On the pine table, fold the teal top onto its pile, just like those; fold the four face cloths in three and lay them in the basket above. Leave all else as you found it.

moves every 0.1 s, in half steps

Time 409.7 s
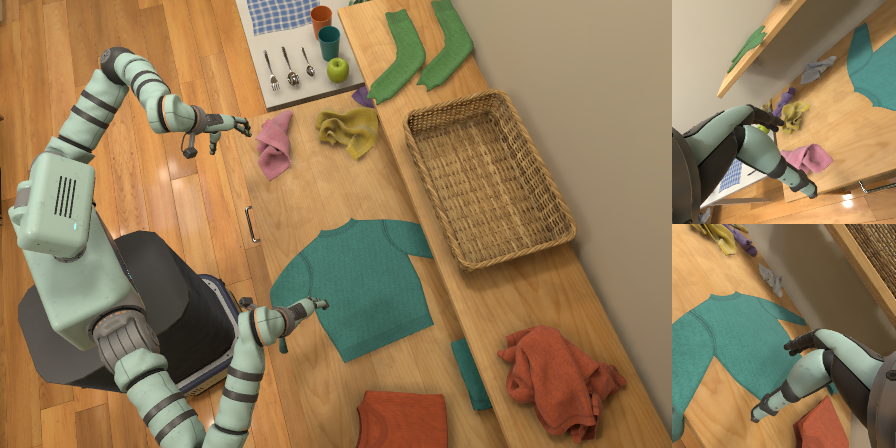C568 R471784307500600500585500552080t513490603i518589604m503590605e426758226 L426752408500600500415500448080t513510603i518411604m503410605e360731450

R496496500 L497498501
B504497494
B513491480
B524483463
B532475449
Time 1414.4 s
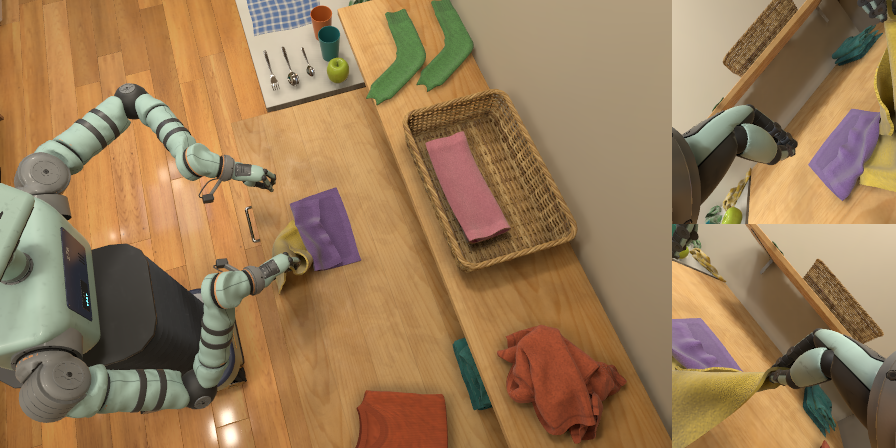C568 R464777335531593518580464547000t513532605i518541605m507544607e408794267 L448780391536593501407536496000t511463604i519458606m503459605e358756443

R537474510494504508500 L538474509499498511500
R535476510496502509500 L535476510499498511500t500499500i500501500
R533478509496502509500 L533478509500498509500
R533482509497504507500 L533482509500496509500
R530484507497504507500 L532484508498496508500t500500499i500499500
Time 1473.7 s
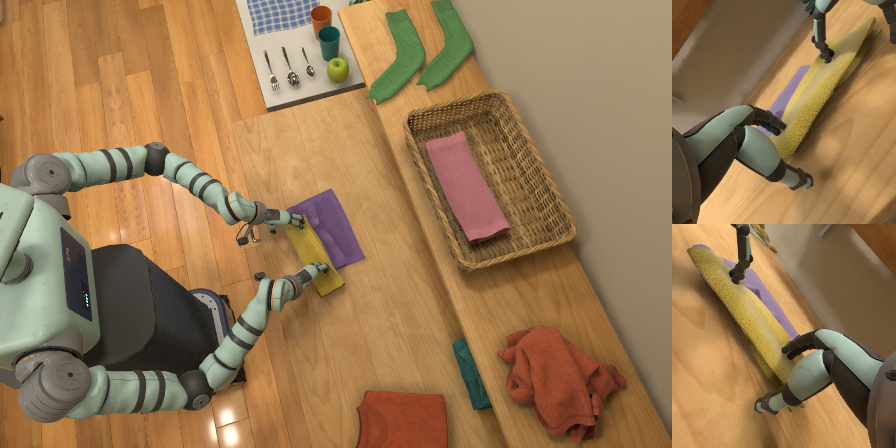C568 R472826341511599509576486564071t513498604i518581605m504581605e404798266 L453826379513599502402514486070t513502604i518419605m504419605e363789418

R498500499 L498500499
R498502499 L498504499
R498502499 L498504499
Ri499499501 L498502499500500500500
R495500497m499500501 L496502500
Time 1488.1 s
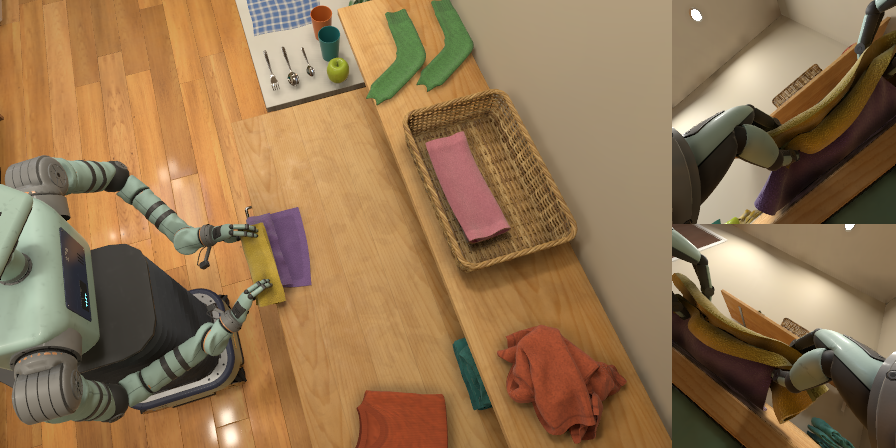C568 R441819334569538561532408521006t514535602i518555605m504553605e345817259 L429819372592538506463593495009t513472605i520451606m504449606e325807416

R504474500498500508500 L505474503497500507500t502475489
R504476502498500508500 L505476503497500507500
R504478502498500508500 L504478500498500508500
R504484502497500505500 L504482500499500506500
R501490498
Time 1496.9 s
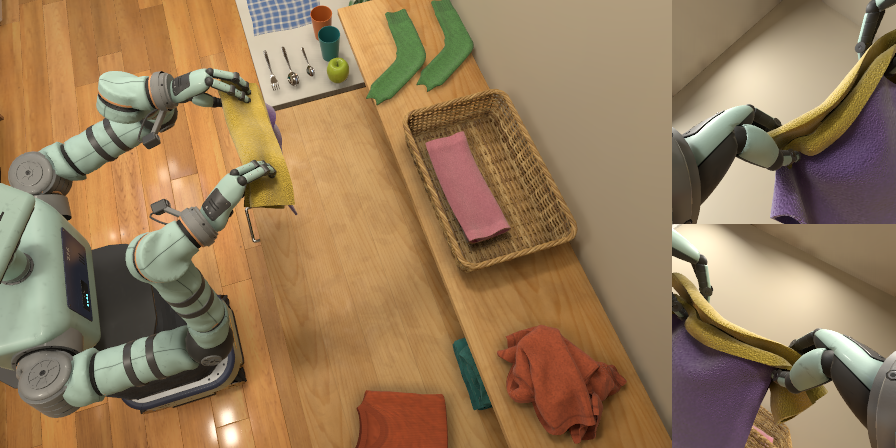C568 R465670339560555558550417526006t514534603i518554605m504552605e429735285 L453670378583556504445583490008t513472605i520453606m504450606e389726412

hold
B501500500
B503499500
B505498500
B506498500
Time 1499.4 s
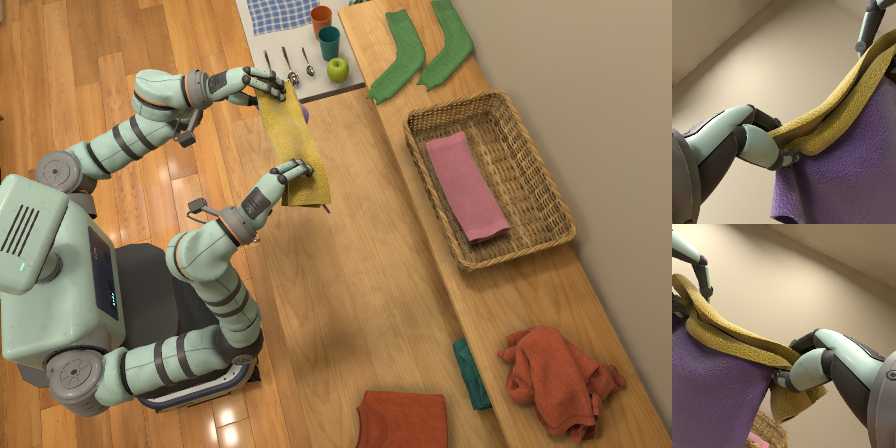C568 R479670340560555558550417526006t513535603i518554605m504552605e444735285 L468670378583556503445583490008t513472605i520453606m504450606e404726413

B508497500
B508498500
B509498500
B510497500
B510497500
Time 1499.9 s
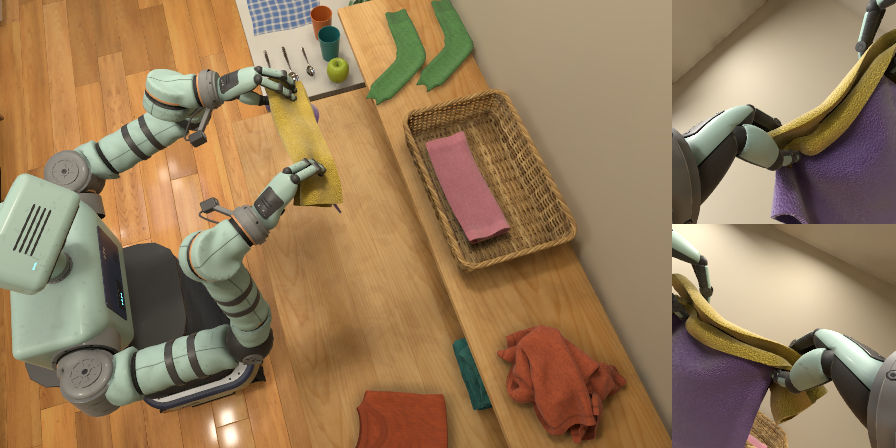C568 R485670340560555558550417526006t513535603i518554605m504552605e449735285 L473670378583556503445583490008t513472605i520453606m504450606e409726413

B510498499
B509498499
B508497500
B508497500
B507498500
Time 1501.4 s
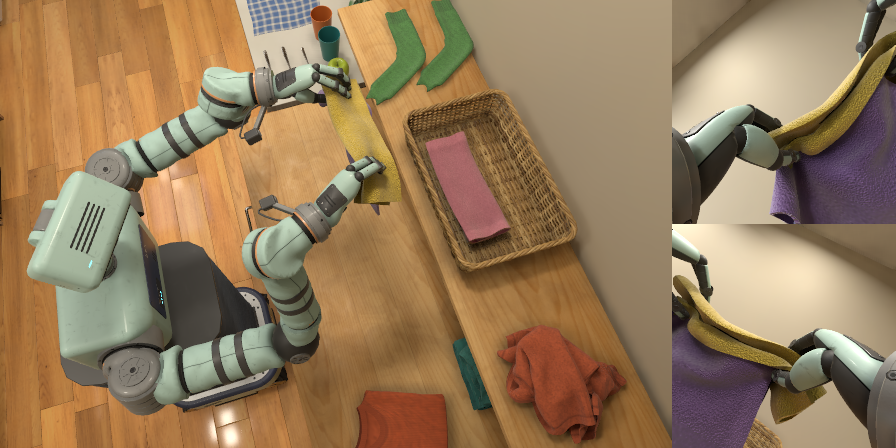C568 R511670340560555558550418526006t513535603i518554605m504552605e475735285 L500670378583555503445583490008t513472605i520453606m504450606e435726413

B546487499
B538489500
B527493500
B513497500
hold
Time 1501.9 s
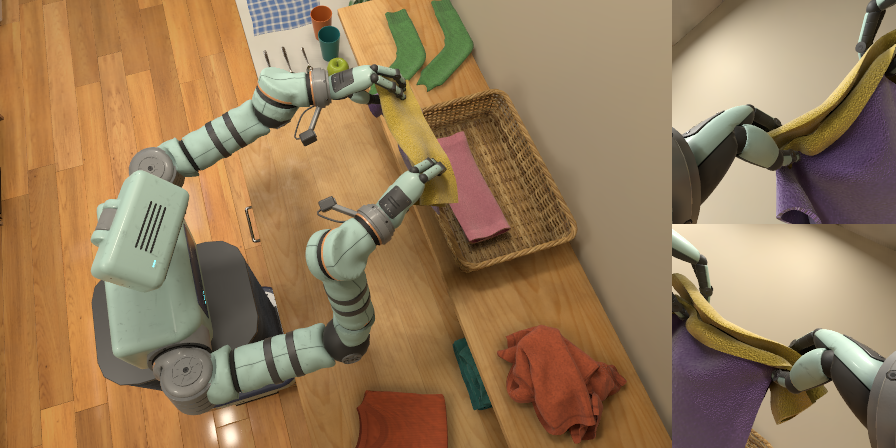C568 R531670339560555558551418526006t513535603i518554605m504552605e493734285 L520670377583556503445583490008t513472605i520453606m504450606e454726413

hold
hold
hold
hold
hold
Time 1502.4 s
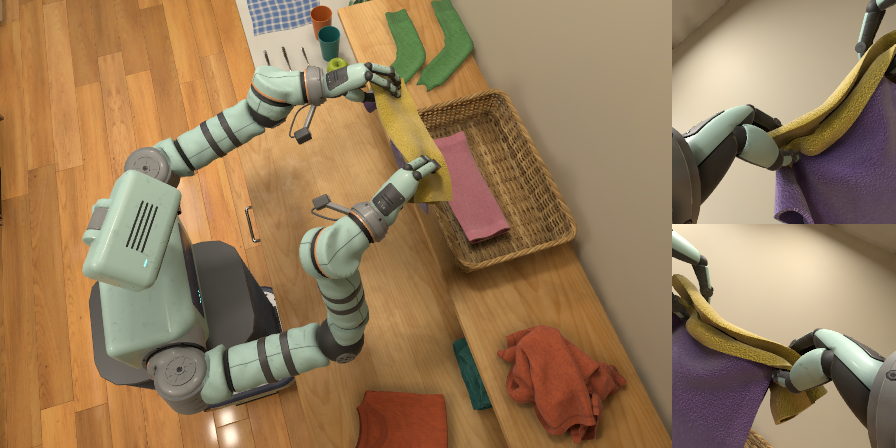C568 R529670340560555558550417526006t513535603i518554605m504552605e493735285 L518670378583555503445583490008t513472605i520453606m504450606e454726413

hold
hold
hold
hold
hold
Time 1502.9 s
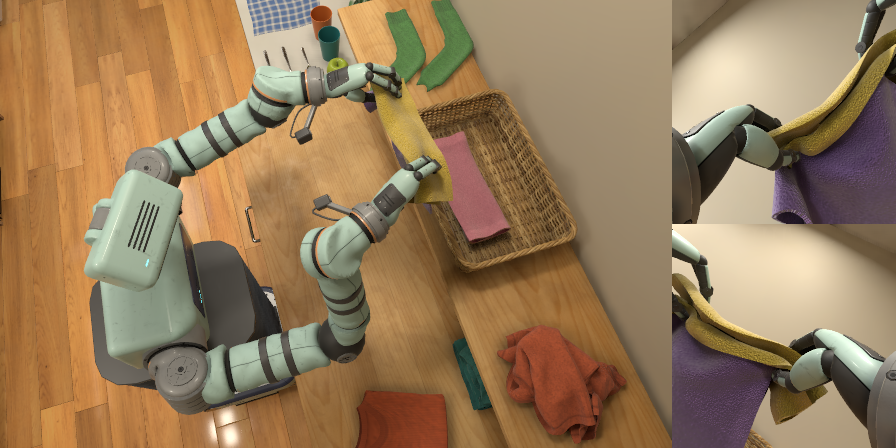C568 R529670340560555558550417526006t513535603i518554605m504552605e493735285 L518670378583555503445583490008t513472605i520453606m504450606e454726413

hold
hold
hold
hold
hold
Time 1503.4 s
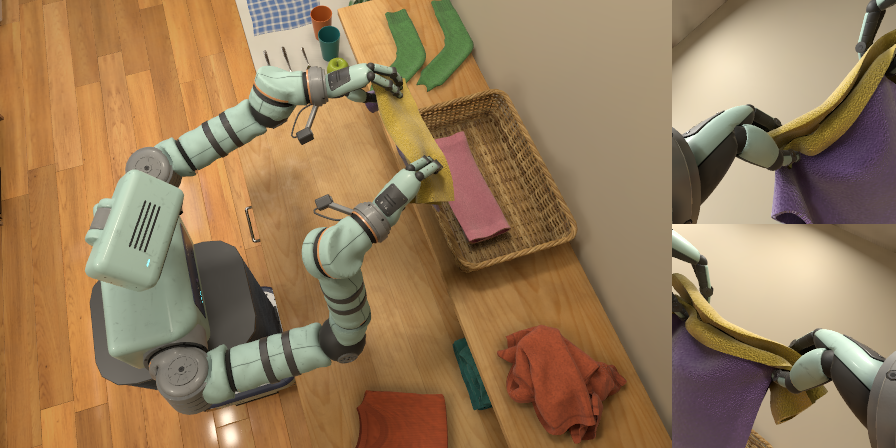C568 R529670340560555558550417526006t513535603i518554605m504552605e493735285 L518670378583555503445583490008t513472605i520453606m504450606e454726413

hold
hold
hold
hold
hold
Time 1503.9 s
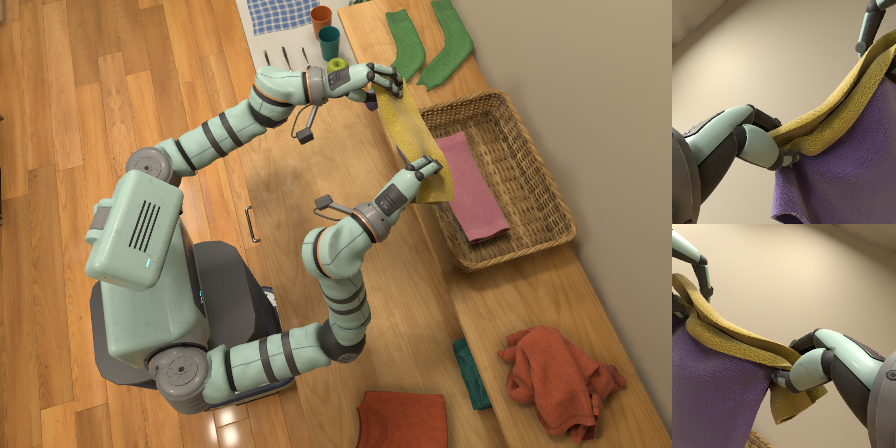C568 R529670340560555558550418526006t513535603i518554605m504552605e493735285 L518670378583555503445583490008t513472605i520453606m504450606e454726413

hold
hold
hold
hold
hold
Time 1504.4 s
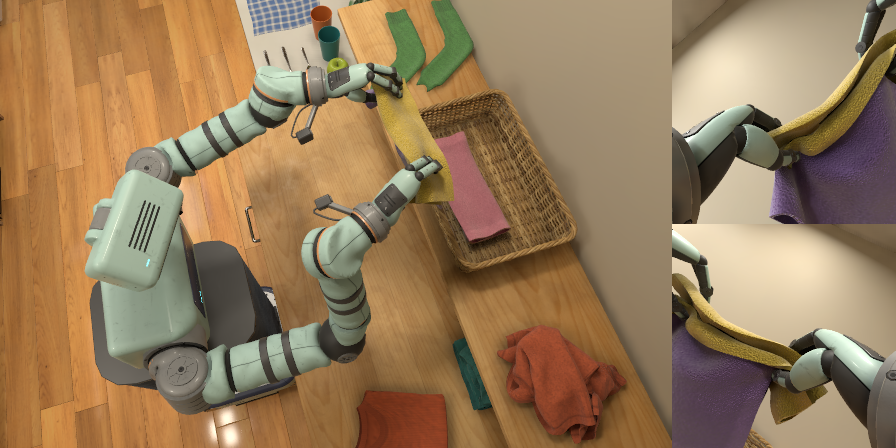C568 R529670340560555558550417526006t513535603i518554605m504552605e493735285 L518670378583555503445583490008t513472605i520453606m504450606e454726413

hold
hold
hold
hold
hold
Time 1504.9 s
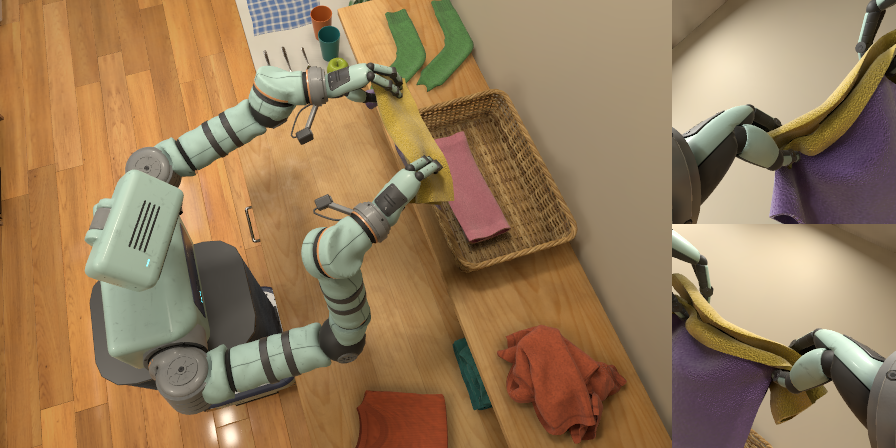C568 R529670340560555558550417526006t513535603i518554605m504552605e493735285 L518670378583555503445583490008t513472605i520453606m504450606e454726413

hold
hold
hold
hold
hold
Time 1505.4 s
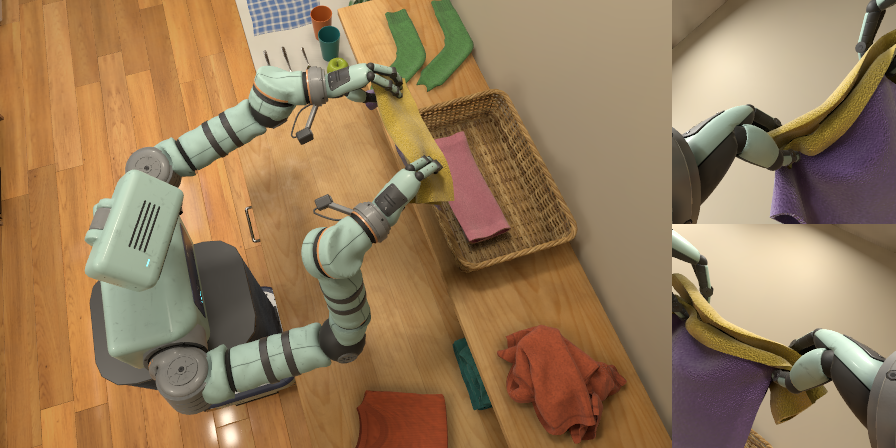C568 R529670340560555558550417526006t513535603i518554605m504552605e493735285 L518670378583555503445583490008t513472605i520453606m504450606e454726413

hold
hold
hold
hold
hold
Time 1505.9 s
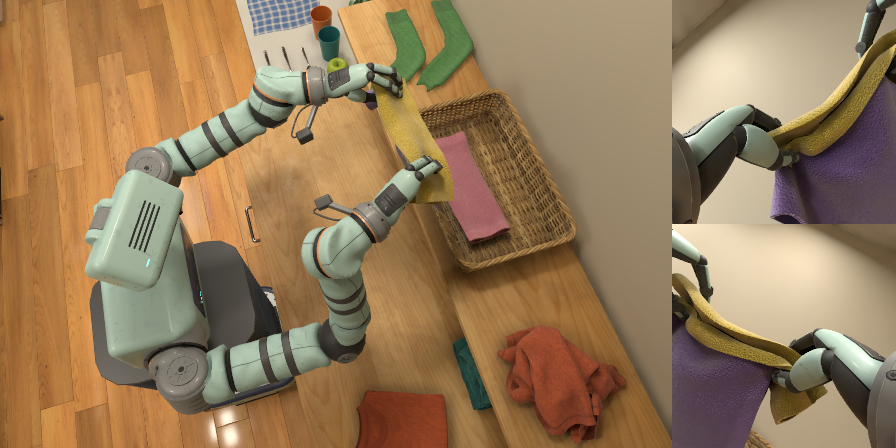C568 R529670340560555558550417526006t513535603i518554605m504552605e493735285 L518670378583555503445583490008t513472605i520453606m504450606e454726413

hold
hold
hold
hold
hold
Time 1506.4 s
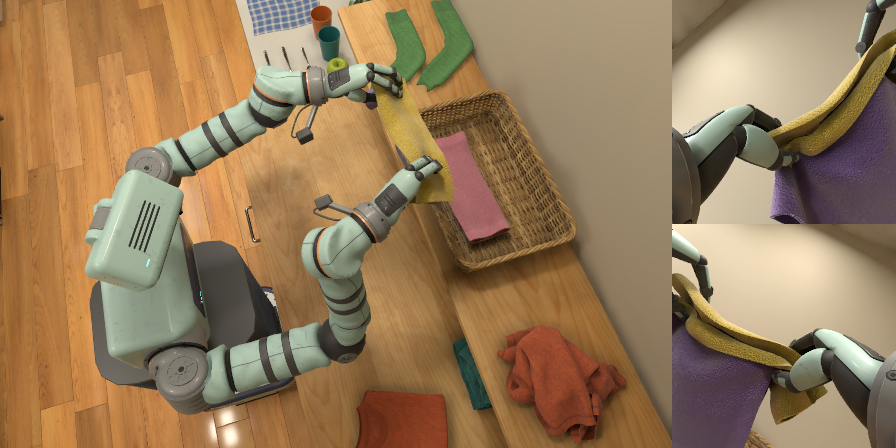C568 R529670340560555558550417526006t513535603i518554605m504552605e493735285 L518670378583555503445583490008t513472605i520453606m504450606e454726413

hold
hold
R513498501 L513496501
R531498503 L531496505
R540496505 L540498505
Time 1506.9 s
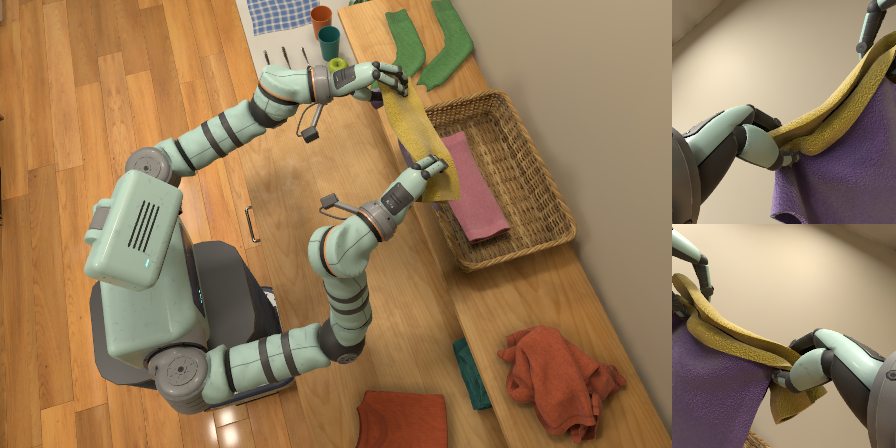C568 R533670340560555558550418526006t513535603i518554605m504552605e493734285 L522670379583555503445583490008t513472605i520453606m504450606e454726413

R540496505 L540498505500500500500
R540498505500500500500 L537498506
R537498506499498502500 L536498508500500500500
R534500507500498504500 L533500509498500504500
R532506508499500506500 L531506510499500506500
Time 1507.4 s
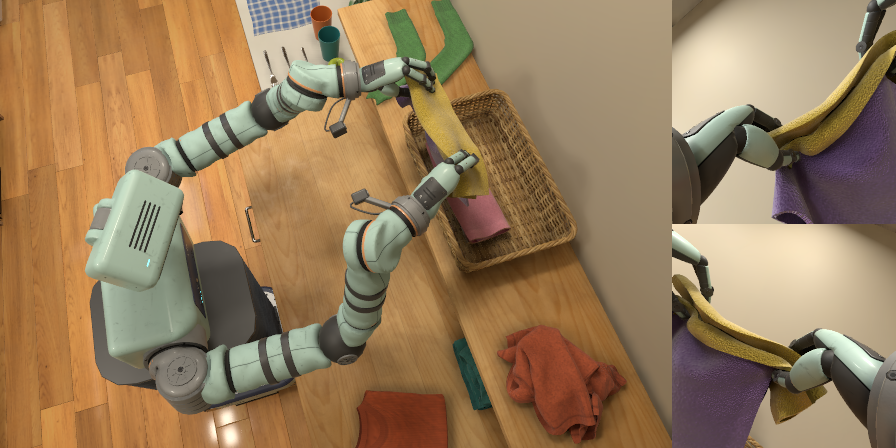C568 R544671342558557558552419527006t513535603i518554605m504552605e493732284 L533670381582557503443582489008t513472605i520453606m504450606e455724410

R529514509498502510500 L529514509497500512500
R525522507495500515500 L527522508495500515500
R515526505495500515500 L515526505495500515500
R504526502496500514500 L504526502496500514500
R498524499497500512500 L498524499497500512500
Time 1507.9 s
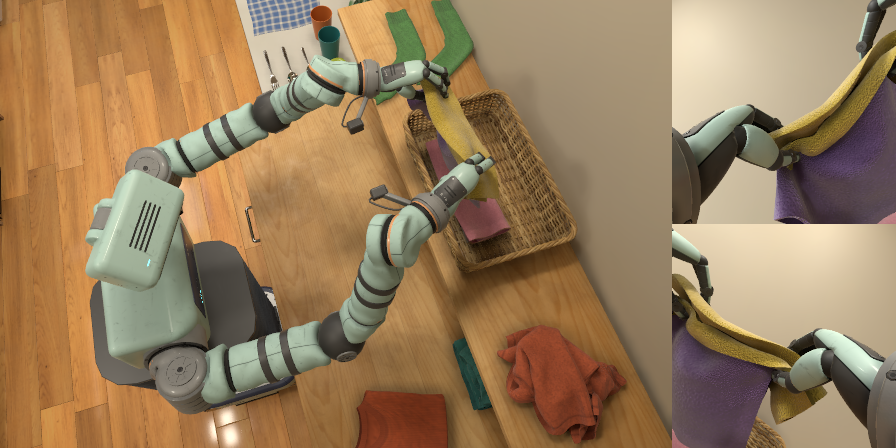C568 R550677344551566556562427530006t513534603i518554605m504552605e493730285 L539677383574567500433573486008t513473605i520453606m504451606e456723408

R496522498498502510500 L496522498498500510500
R496522498498502510500 L496520498498500510500
R498520499498500508500 L498520499498500508500
R498518499497498505500 L498518499497500505500
R497516501497500505500 L496516500497500505500
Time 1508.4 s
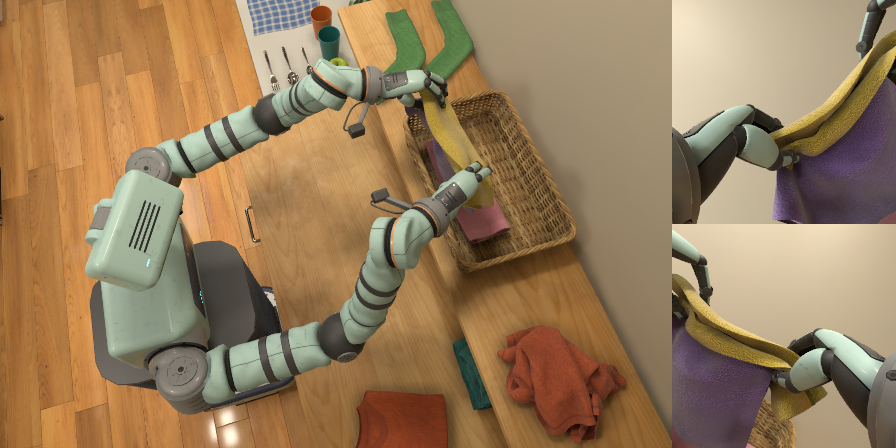C568 R551684344545571554567433531006t513534603i518554605m504552605e493733285 L539684382568573499428567485008t513473605i520453606m504451606e456726408

R496508500 L496508500
hold
R496496498
L496496498
hold
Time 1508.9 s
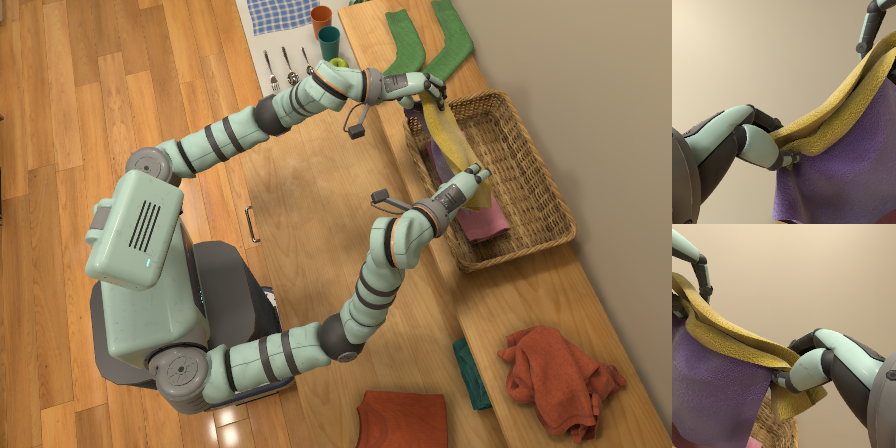C568 R550686344544572553569434531006t513534603i519554605m504552605e493734286 L539686383567574498427566484008t513473605i520453605m504451606e456727408

hold
hold
L498498499
hold
hold
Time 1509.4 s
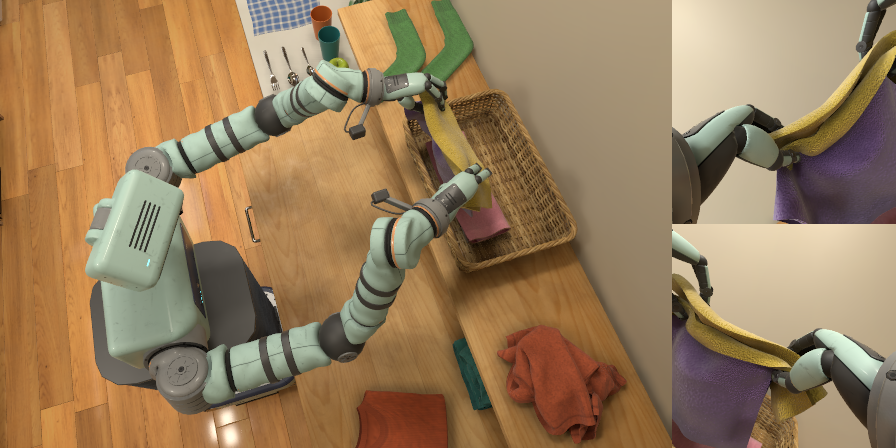C568 R551686344544572553569434531006t513534603i519554605m504552605e493734286 L539686383567574498427566484008t513473605i520453605m504451606e456727408

hold
hold
L496496500
hold
hold
hold
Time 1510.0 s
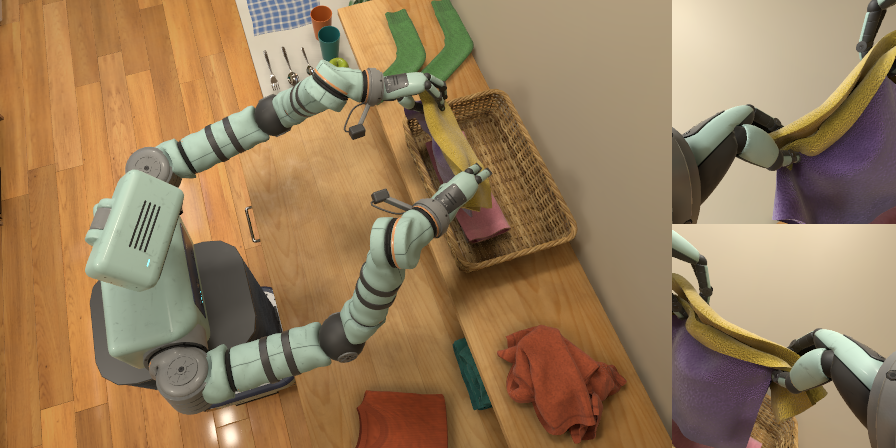C568 R550686344544572553569434531006t513534603i519554605m504552605e493734286 L539686383567574498427566484008t513473605i520453605m504451606e456727408

hold
hold
R496504498 L498502499499500502500
R497514497499500502500 L499508497
R501518498498500504500 L501512498501500503500
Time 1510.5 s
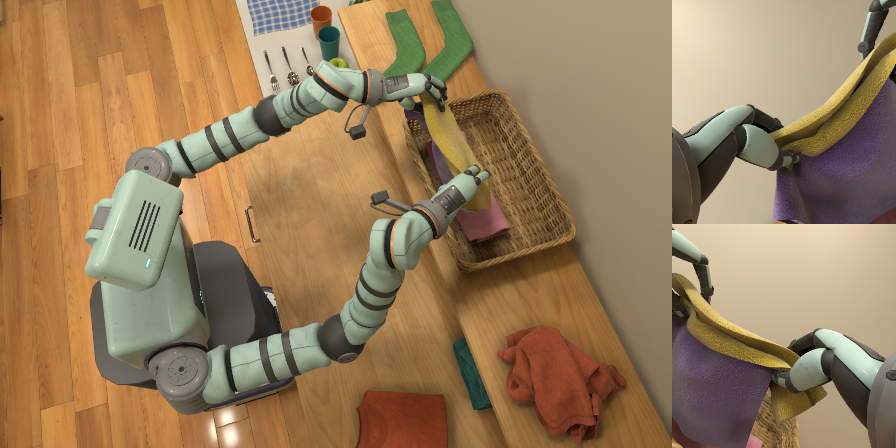C568 R550687344544572553569434532006t513534603i519554605m504552605e493736285 L539687383567574498426566484008t513473605i520453605m504451606e456727408

R503518499498500504500 L501514498500500504500
R503518499500500504500 L503514499
R503518499500500504500 L503514499498500504500
R504518500498500504500 L504516500497500505500
R507518499498500504500 L506516501499500506500
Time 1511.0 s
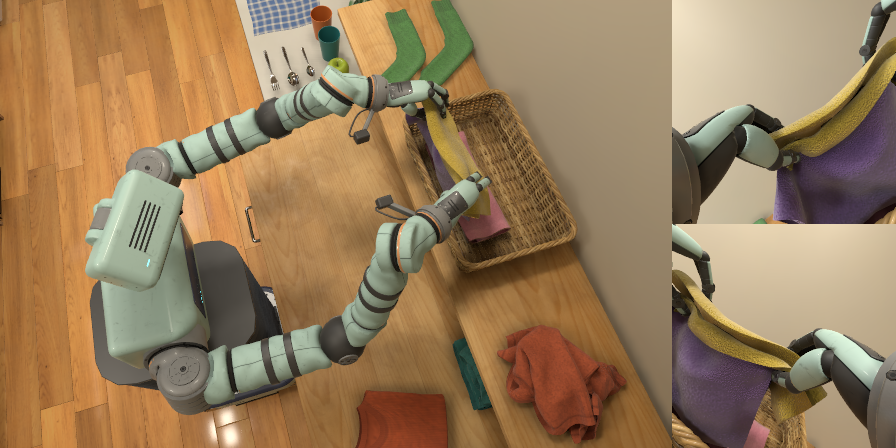C568 R552693344541574553571437532006t513534603i519554605m504552605e493739285 L541691382564577497424563484008t513473605i520454605m504451606e457729408

R509516500497500505500 L509514500499500506500
R513514500497500505500 L513514500497500505500
R517514501499500506500 L517514501497500505500
R521514503499500506500 L521514503499500506500
R522512504497500505500 L522512504499500506500
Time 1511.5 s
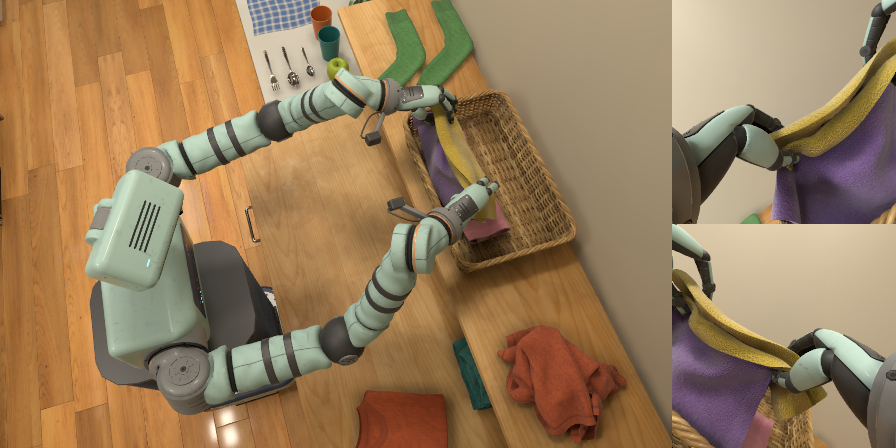C568 R557699345537577552575442533006t512534603i519553605m504552604e493739285 L546697383559581496420558483008t513473605i520454605m504451606e458729406

R521512503497500505500 L522512504497500505500
R519514502499500506500 L520514505497500505500
R519514502499500506500 L518514504497500505500
R517512501497500505500 L516514503499500506500
R516510503498500504500 L514512502499500506500
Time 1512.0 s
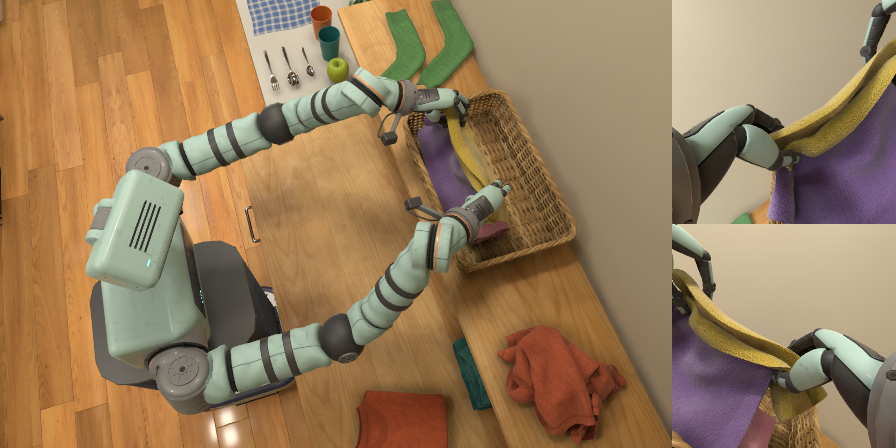C568 R564704345532580550578448535006t512534603i519553605m504551604e493736286 L553702384554584495417553482008t512474605i520454605m504451606e458727403

R516512503500502504500 L514512502
R514512502498502504500 L514512502498500504500
R513510501498500504500 L514510502497500505500
R513508501498500504500 L513508501
R511506501498500504500 L510508502498500504500
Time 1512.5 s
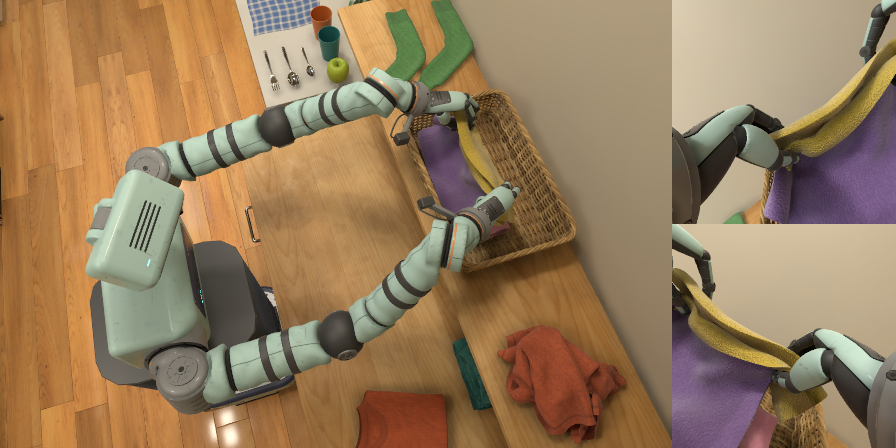C568 R569707346529582549580451535006t512534603i519553605m504551604e493733287 L558706385551586494415549481008t512474605i520454605m504451606e459725400

R508506502498500504500 L508508502
R502502501
hold
L496496500
hold
hold
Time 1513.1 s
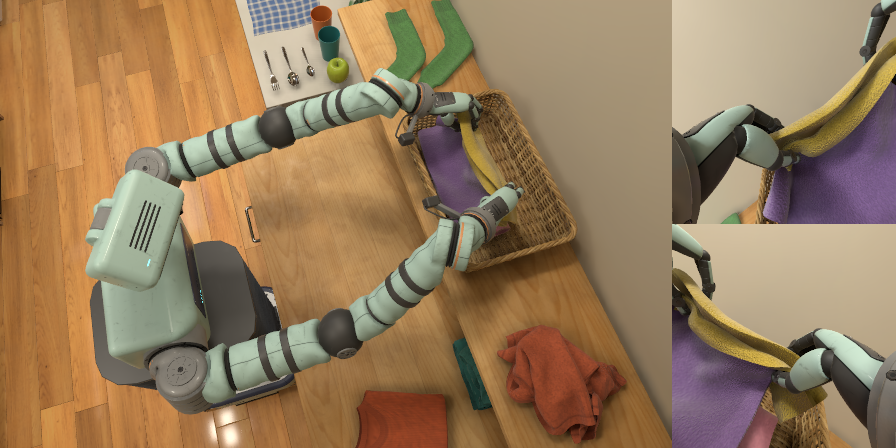C568 R570709347527583548581453535006t512533603i519553605m504551604e493732287 L559707385550586493414548481008t512474605i520454605m504451605e459724399

hold
hold
hold
L496498500501500503500
hold
L495496497500500500500
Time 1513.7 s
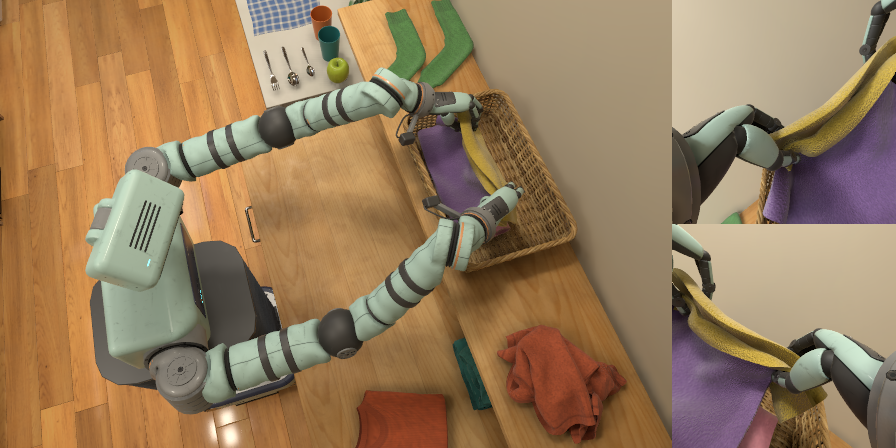C568 R570709347527583548581453535006t512533603i519553605m504551604e493732287 L559707385549587494414547481008t512474605i520454605m504451605e459724398

hold
L496498500
hold
hold
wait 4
R502496501501500498500 L500496500501500498500
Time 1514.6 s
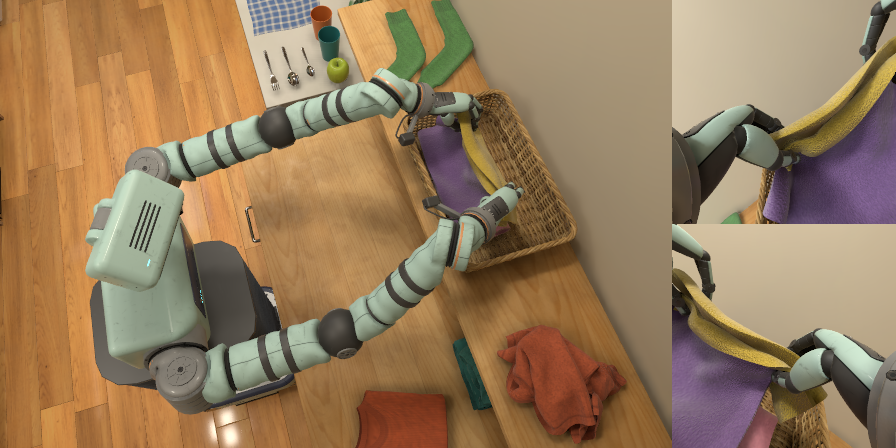C568 R570709347528583548581453535006t512533603i519553605m504551604e493732287 L559707385550587494414548481008t512474605i520454605m504451605e459724399

R508494502502500496500 L505494503502500496500
R510494502502500496500 L509494504502500496500
R510496502503500495500 L509494504501500494500
R512496503503500493500 L512496503501500494500
R512496503502500492500 L514498504503500495500
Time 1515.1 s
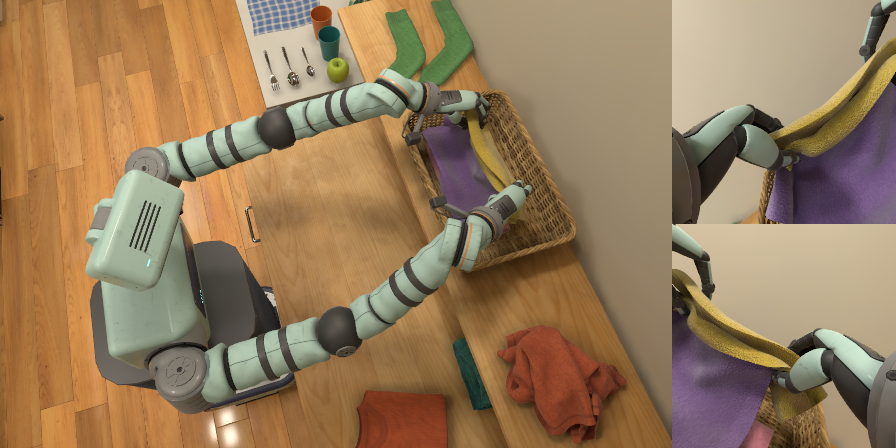C568 R575708348531581550578448535006t512534603i519553605m504551604e492730288 L564707386554584494417552482008t512474605i520454605m504451606e459723397

R514496504502500492500 L513496506503500493500
R514498504503502493500 L513498506502500492500
R509500504 L509502504501500494500
R504502502501500498500 L504504502
R499508502 L500508500t503471488
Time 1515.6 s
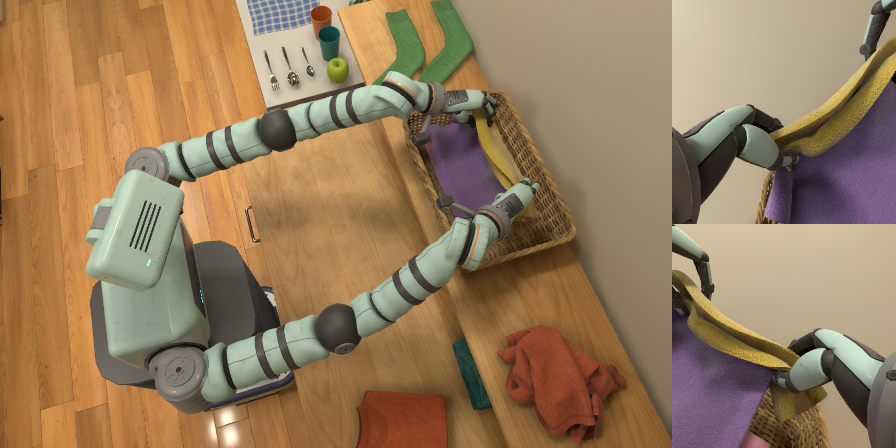C568 R578709349535579551576444534006t512534603i519553605m504551604e492727288 L567707388557582496419556482008t512474605i520454605m504451606e460722395

R496512500 L496510498
R496514498 L496514498
R496514498499500502500 L496514500499500502500
hold
R494500499 L494500499
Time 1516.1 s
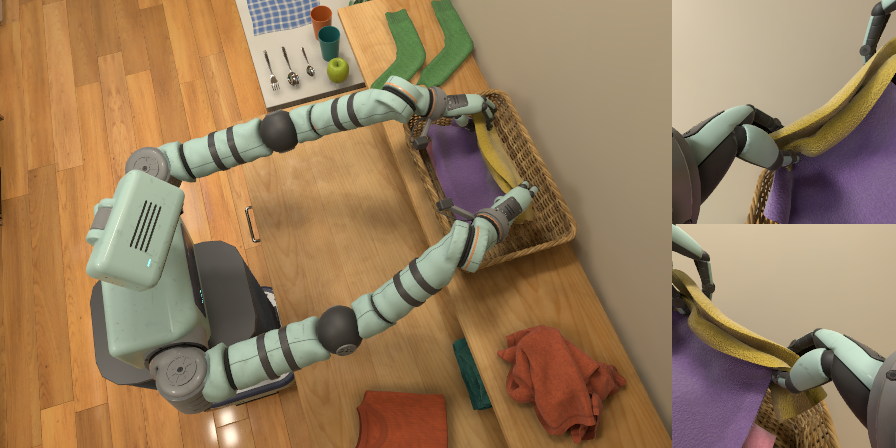C568 R579712349534579551576445534006t512534603i519553605m504551604e492730288 L568711388557582495419555482008t512474605i520454605m504451606e460724396

hold
hold
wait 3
L492498498
hold
hold
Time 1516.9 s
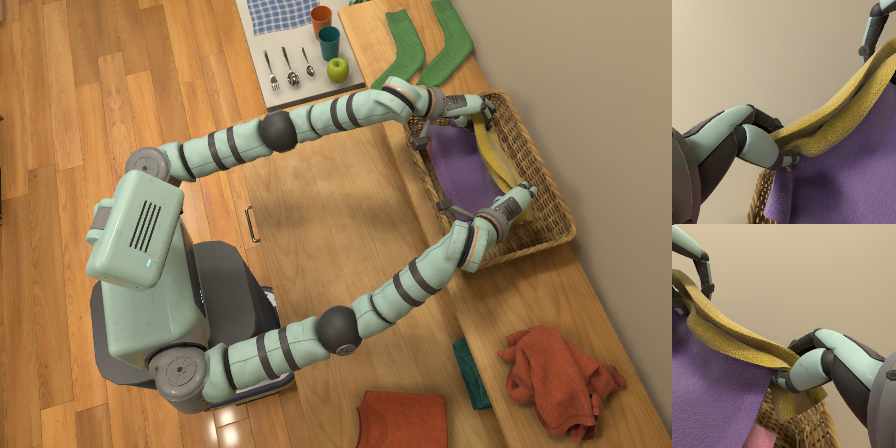C568 R579713349534579551576445534006t512534603i519553605m504551604e492730288 L567711388557582495419555482008t512474605i520454605m504451606e460725397

hold
hold
hold
hold
R495504497499500502500 L494502499499500502500
R495510497 L494508499
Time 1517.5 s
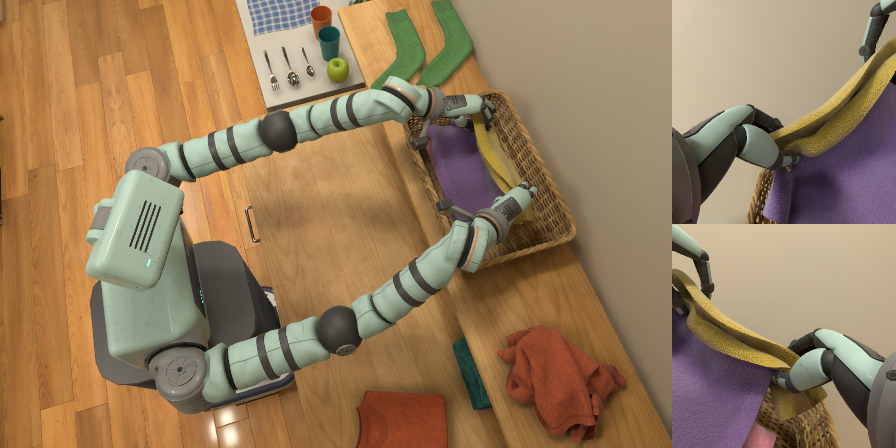C568 R579713349534579551577446534006t512534603i519553605m504551604e492731288 L567711388556583495418555482008t512474605i520454605m504451606e460725397

R494512499499500502500 L494512499499500502500
R492512498 L492510498
R488508497 L488508497
R484504497 L484504497
R478502494 L480500495
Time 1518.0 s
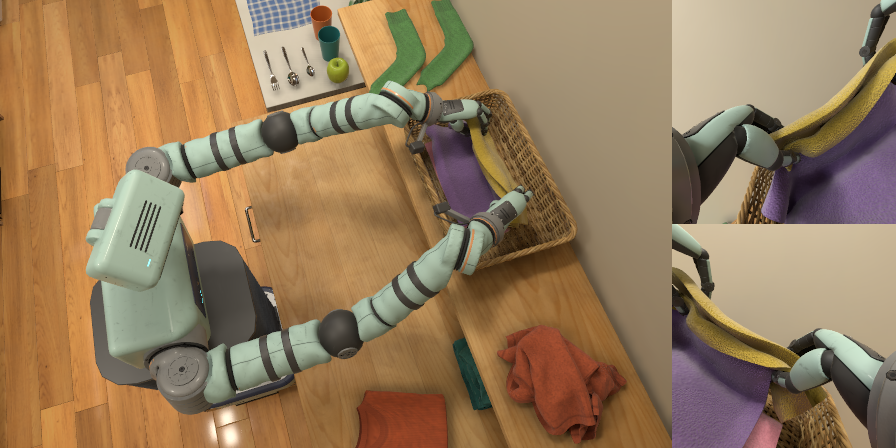C568 R577716349533580550577446534006t512534603i519553605m504551604e493736287 L566715387556583495418554482008t512474605i520454605m504451606e460729399

R477502494 L477500494
R479502493 L477500494
R481502493 L480502495
R482500496501500498500 L483502494501500498500e496508514
R484500497 L485500495e497506512
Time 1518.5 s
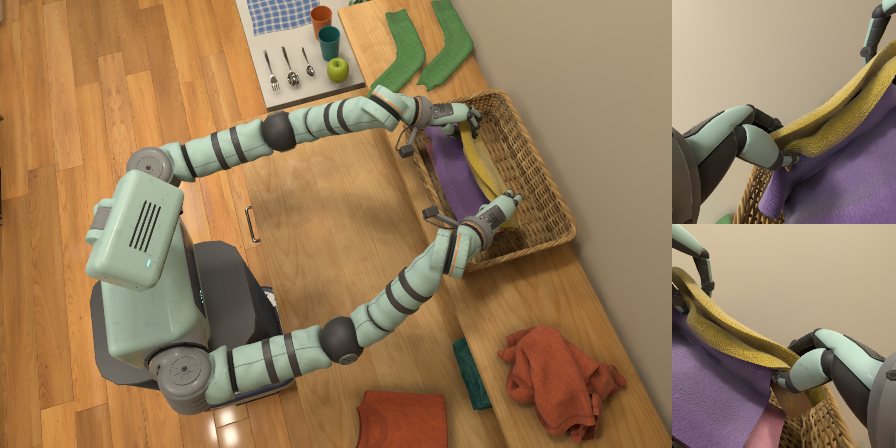C568 R573718347534579551577446534006t512534603i519553605m504551604e493742285 L561716386556583495418555482008t512474605i520454605m504451606e459734403

R488498497
L494498499
hold
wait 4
L498496499
hold
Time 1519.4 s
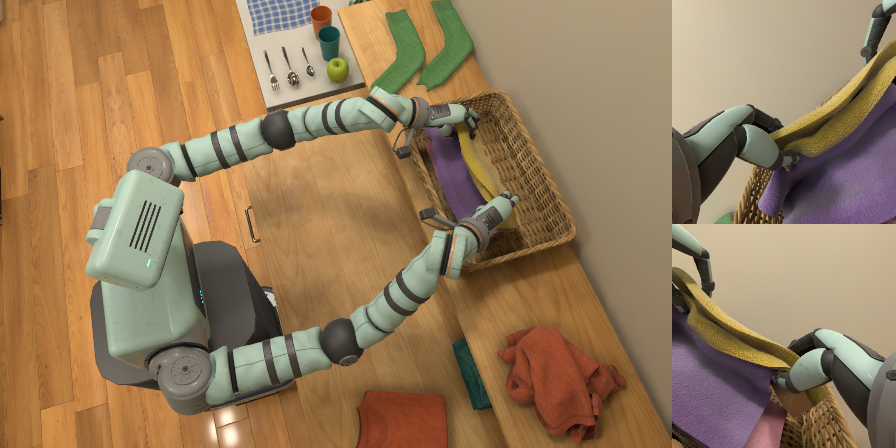C568 R572718347534579551577446534006t512534603i519553605m504551604e493744285 L560716386556582495418555482008t512474605i520454605m504451606e459735404

L496496498
hold
hold
R500490500 L500492500
R504486502 L504486502
R505484503 L505482503
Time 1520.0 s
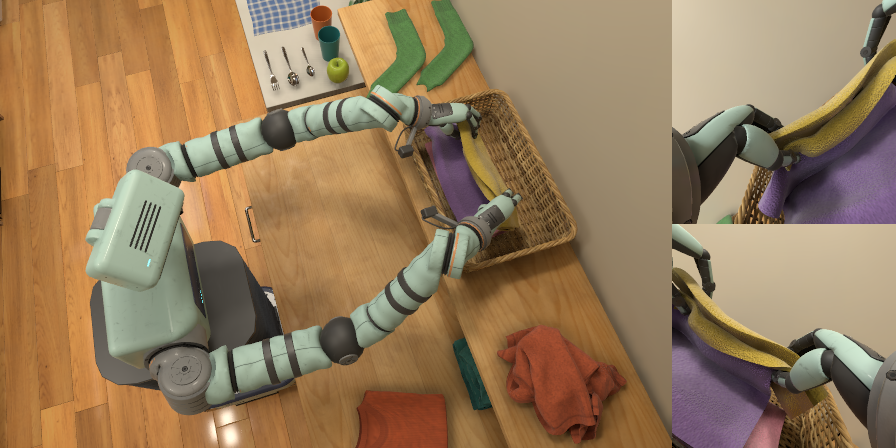C568 R572717347534579551577446534006t512534603i519553605m504551604e493742285 L561714386556582495418555482008t512474605i520454605m504451606e459733403

R505482503 L505484503
R506482501 L505482503
R508480502501500498500 L507482503
R508480502 L507480503
R507480503 L507480503501500498500
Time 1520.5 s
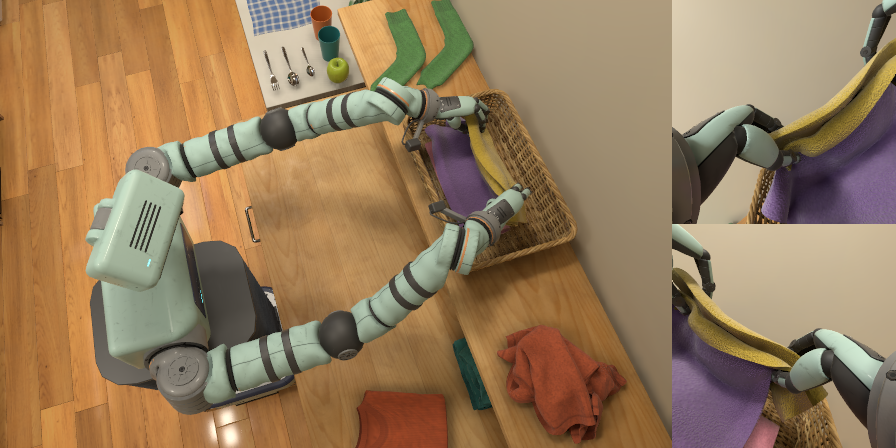C568 R576713348534579551577445534006t512534603i519553605m504551604e493735287 L564710387556583495418555482008t512474605i520454605m504451606e460727399

R509478504501500498500 L510478502
R512478503 L512478503502500496500
R510478502500500496500 L509478504
R508480502501502494500 L507480503502500496500
R506486501 L505486503502500496500
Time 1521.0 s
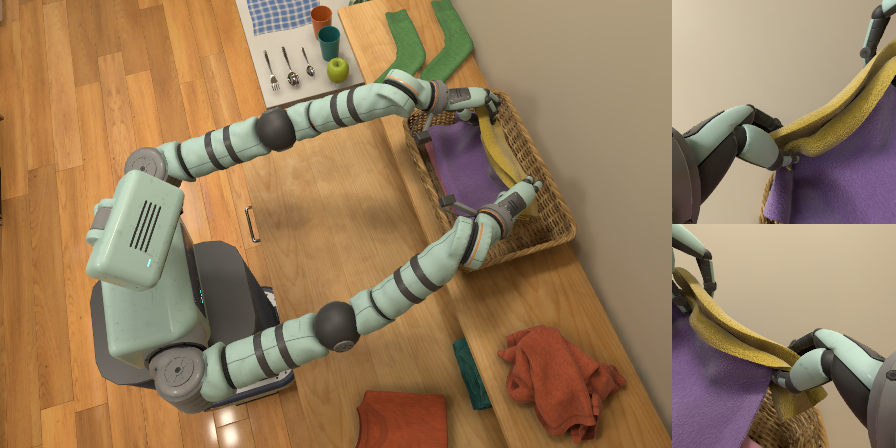C568 R580708350536578551575443534006t512534603i519553605m504551604e491724289 L569705388558581496420557482008t512473605i520454605m504451606e459718393

R505492503501500498500 L505492503
R504504502 L503504503
R500514500 L499514502
R498520499 L497520501501500498500
R496522500 L496522500
